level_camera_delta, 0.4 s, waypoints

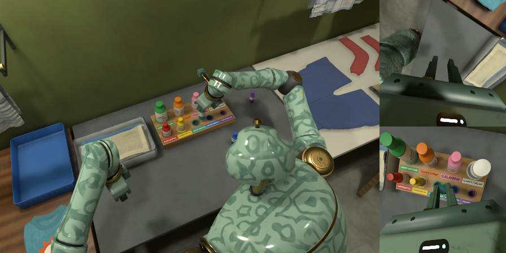R 13 838 734, -32 90 31, 67 -2 74, 16. L -235 776 347, 0 100 1, -59 -1 81, 25. Base. Camera 967, -3 80 60, 100 4 0

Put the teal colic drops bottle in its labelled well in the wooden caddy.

R477509488501499501496 L500500500 B500500500
